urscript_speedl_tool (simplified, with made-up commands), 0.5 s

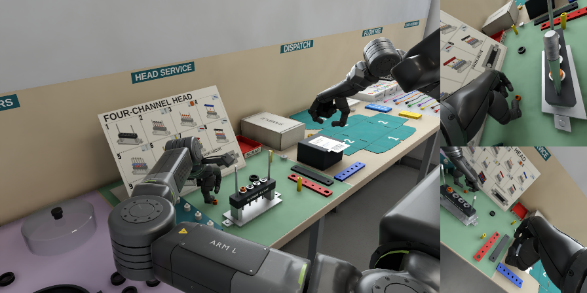R 288 338 828, 0 100 0, -77 0 64, 12, tips 17 28 107, 18 66 108, 6 43 74, -10 41 66, -22 39 59. L -38 520 758, 8 100 -3, -31 0 -95, 11, tips 17 -28 106, 18 -66 108, 6 -43 74, -10 -40 66, -21 -39 59. Base. Camera 1390, -2 43 90, 100 4 0

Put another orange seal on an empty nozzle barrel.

right: speedl(in_tool([0.000, 0.000, 0.000, 0.00, 0.00, 0.00]), a=5)
right: rq_move(224)
right: set_thumb([0.000, 0.000, 0.000])
right: set_index([0.000, 0.000, 0.000])
right: set_middle([0.000, 0.000, 0.000])
right: set_ring([0.000, 0.000, 0.000])
right: set_little([0.000, 0.000, 0.000])
left: speedl(in_tool([-0.002, 0.002, 0.043, 0.00, 0.00, 0.00]), a=5)
left: rq_move(226)
left: set_thumb([0.000, 0.000, 0.000])
left: set_index([0.000, 0.000, 0.000])
left: set_middle([0.000, 0.000, 0.000])
left: set_ring([0.000, 0.000, 0.000])
left: set_little([0.000, 0.000, 0.000])
set_base([0.000, 0.000, 0.000])
